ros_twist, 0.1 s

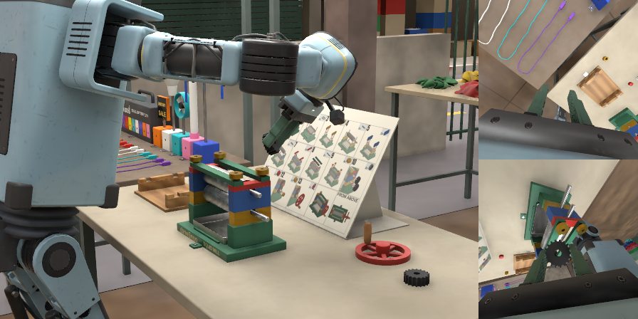R 306 -383 238, -39 49 -78, -91 -34 25, 42. L 400 361 319, 0 -1 -100, 26 -96 0, 38. Base. Camera -761 -1410 544, 67 71 -23, 73 -69 -2

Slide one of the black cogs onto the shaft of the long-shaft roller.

right_twist: {linear: {x: -0.103, y: -0.124, z: -0.058}, angular: {x: 0.38, y: 0.25, z: -0.52}}
right_gripper: {position: 0.032}
left_twist: {linear: {x: 0.000, y: 0.000, z: 0.000}, angular: {x: 0.00, y: 0.00, z: 0.00}}
left_gripper: {position: 0.038}
cmd_vel: {linear: {x: 0.000, y: 0.000}, angular: {z: 0.00}}
